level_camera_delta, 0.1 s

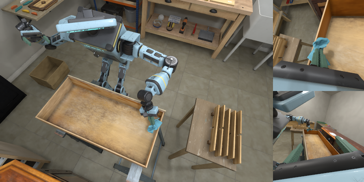R -644 656 764, 74 7 -67, -59 -43 -69, 110. L 124 899 291, 29 80 -53, -85 47 25, 3. Base. Camera 1093, 2 86 51, 100 -2 0

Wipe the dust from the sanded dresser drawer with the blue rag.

R500500500 L488549489508504499503 B500500500
